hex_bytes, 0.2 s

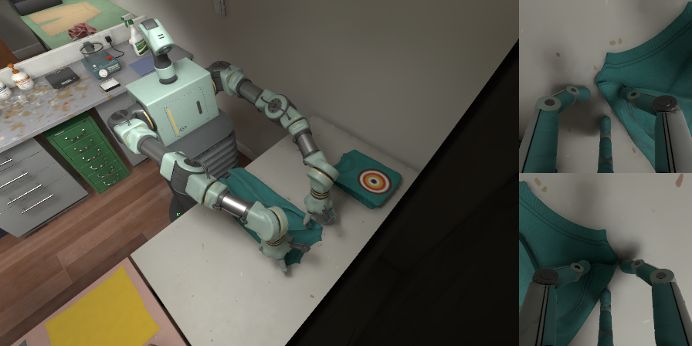R 19 880 337, 11 99 0, -72 8 -69, 51, tips 0 -34 147, 29 17 146, -29 17 146. L 154 879 469, 0 99 -10, -73 -7 -68, 52, tips 0 34 146, 29 -17 147, -29 -17 147. Base. Camera 901, -4 78 62, 100 6 0

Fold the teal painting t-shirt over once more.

80180182A7ED80F808A368008008008008008008008008008087FC81F82D80B806A34800800800800800800800800800800800800
